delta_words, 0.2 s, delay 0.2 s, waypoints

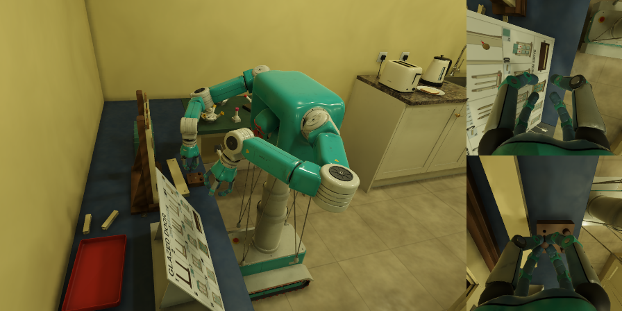R -146 753 1031, 0 100 0, 88 1 -47, 9, tips 0 -11 123, 12 0 123, 0 11 123, -10 0 123. L -19 605 712, -31 95 7, 36 5 93, 30, tips 0 22 124, 22 0 123, 0 -22 123, -22 0 123. Base. Camera 1585, 4 55 84, 100 -7 0

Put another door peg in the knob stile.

R up 10 tipnear 2 ccw 1 tipleft 4 close 9t500509495i487500493m500487493r513500493 L right 0 open 1t500500499i500500501m500499500r500500500 B501500501
